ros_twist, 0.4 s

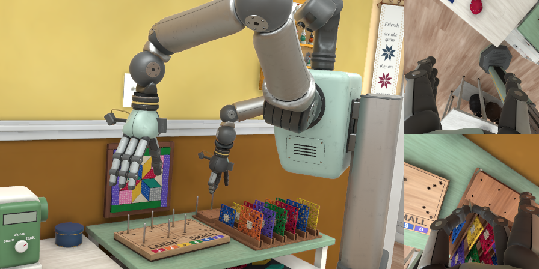R 510 -410 146, 19 -9 -98, 2 -100 9, 1, tips 0 -11 145, 23 91 139, 0 8 147, -23 92 138. L 340 444 383, 0 0 -100, 0 -100 0, 126, tips 0 76 145, 23 -74 147, 0 -74 147, -23 -74 147. Base. Camera -208 1371 635, 40 -91 -14, -91 -41 8

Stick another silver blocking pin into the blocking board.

right_twist: {linear: {x: -0.040, y: 0.207, z: 0.012}, angular: {x: -0.01, y: 0.02, z: 0.27}}
right_gripper: {position: 0.000}
right_thumb: {thumb_x: 0.000, thumb_y: -0.002, thumb_z: 0.001}
right_index: {index_x: 0.000, index_y: -0.004, index_z: 0.002}
right_middle: {middle_x: 0.000, middle_y: 0.004, middle_z: 0.001}
right_ring: {ring_x: 0.000, ring_y: 0.007, ring_z: -0.007}
left_twist: {linear: {x: 0.001, y: 0.001, z: -0.001}, angular: {x: 0.00, y: 0.00, z: 0.00}}
left_gripper: {position: 0.126}
left_thumb: {thumb_x: 0.000, thumb_y: 0.000, thumb_z: 0.000}
left_index: {index_x: 0.000, index_y: 0.000, index_z: 0.000}
left_middle: {middle_x: 0.000, middle_y: 0.000, middle_z: 0.000}
left_ring: {ring_x: 0.000, ring_y: 0.000, ring_z: 0.000}
cmd_vel: {linear: {x: 0.000, y: 0.000}, angular: {z: 0.000}}
